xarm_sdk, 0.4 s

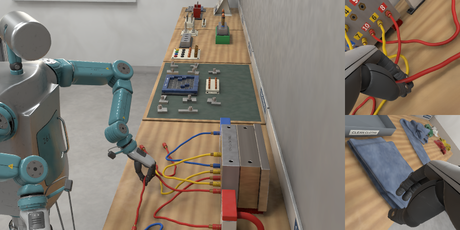R 273 -505 238, 0 0 -100, 34 -94 0, 27, tips 15 26 124, 21 68 125, 4 68 125. L 402 175 57, 0 0 -100, -100 3 0, 0, tips 14 -46 123, 22 -49 125, 4 -43 124. Base. Camera 637 -1319 981, -8 91 -40, 100 9 0
right.set_servo_cartesian([273.4, -504.9, 237.9, -179.9, 0.2, 20.0])
right.set_gripper_position(243)
right.move_thumb(14.9, 25.7, 124.4)
right.move_index(20.9, 67.7, 125.3)
right.move_middle(4.0, 68.5, 125.0)
left.set_servo_cartesian([402.3, 175.2, 56.6, 179.9, 0.1, -91.8])
left.set_gripper_position(0)
left.move_thumb(14.2, -45.8, 123.2)
left.move_index(21.8, -49.3, 125.3)
left.move_middle(4.2, -43.4, 123.7)
base.move(0.0, 0.0, 0.0)

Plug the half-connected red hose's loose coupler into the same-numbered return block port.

left.set_servo_cartesian([404.4, 188.6, 52.2, 180.1, 0.1, -102.5])
left.move_thumb(20.4, -81.3, 101.0)
left.move_index(17.5, -22.5, 109.9)
left.move_middle(5.2, -33.0, 116.5)
